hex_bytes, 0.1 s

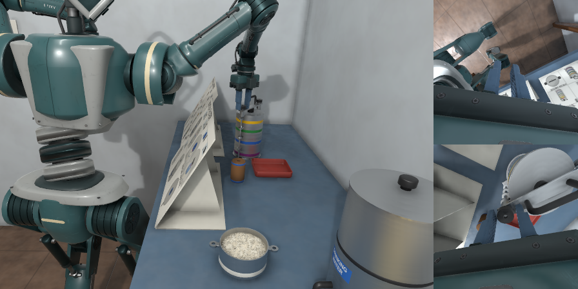R 114 291 1124, -1 100 0, 77 0 63, 34. L -443 200 1099, 0 100 -1, 70 1 72, 18. Base. Camera 521, 2 38 93, 100 -5 0

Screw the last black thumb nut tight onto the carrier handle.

7FC8048018057FF526A16800800800800800800D69800800800
